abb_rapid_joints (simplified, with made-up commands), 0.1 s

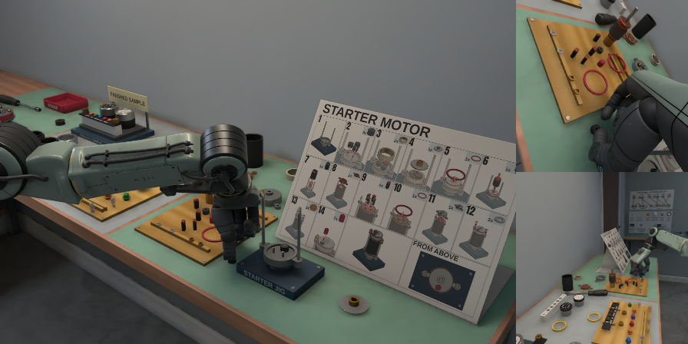R joints -5 25 74 30 -93 -85, 620 143 18, 7 -12 -99, -3 99 -12, 8, tips 22 37 129, 24 76 131, 8 52 89, -13 48 80. Torso joints 745. Base. Camera 764 -689 580, -10 90 -42, 99 11 -1
MoveAbsJ [-5.1,25.0,73.8,29.7,-92.8,-85.0], v10, fine, tool0;
g_MoveTo 7.7;
Set_thumb [22.2,37.2,128.8];
Set_index [23.7,76.0,130.9];
Set_middle [7.8,52.0,89.3];
Set_ring [-13.4,48.3,79.7];
Set_torso [744.6];
Set_base [0.0,0.0,0.0];

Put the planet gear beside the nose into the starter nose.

MoveAbsJ [-5.1,24.8,72.0,29.7,-90.9,-86.1], v100, fine, tool0;
g_MoveTo 7.9;
Set_thumb [22.3,37.0,128.7];
Set_index [23.7,76.1,130.9];
Set_middle [7.7,52.0,89.5];
Set_ring [-13.4,48.3,79.8];
Set_base [0.1,0.0,0.0];
